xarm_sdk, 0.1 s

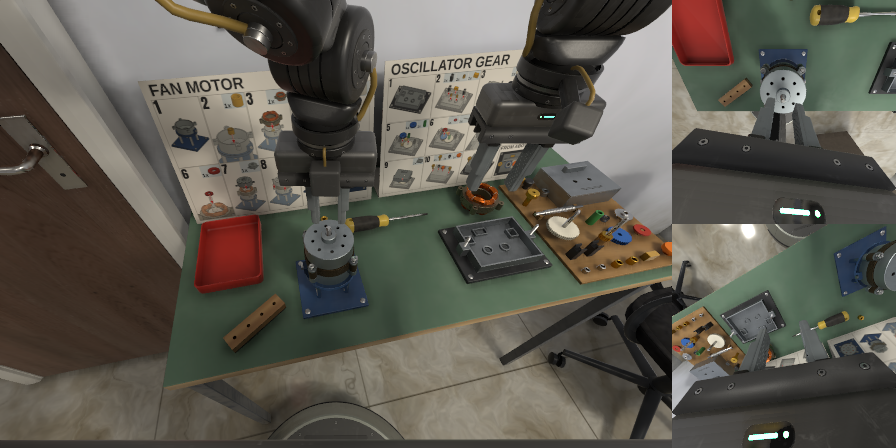R 420 -215 252, 0 0 -100, 1 100 0, 43. L 399 10 207, 0 0 -100, -2 -100 0, 26. Base. Head 0 50. Camera 127 0 508, 64 0 -77, 0 -100 0
right.set_servo_cartesian([419.8, -215.5, 251.7, -180.0, 0.2, 179.6])
right.set_gripper_position(330)
left.set_servo_cartesian([398.9, 10.0, 207.3, 179.7, -0.3, -1.3])
left.set_gripper_position(200)
base.move(0.0, 0.0, 0.0)
head.move(-0.1, 50.0)

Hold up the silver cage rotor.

right.set_servo_cartesian([419.9, -215.4, 251.6, -180.0, 0.2, 179.5])
left.set_servo_cartesian([397.9, 10.5, 185.0, 179.8, -0.2, -1.3])
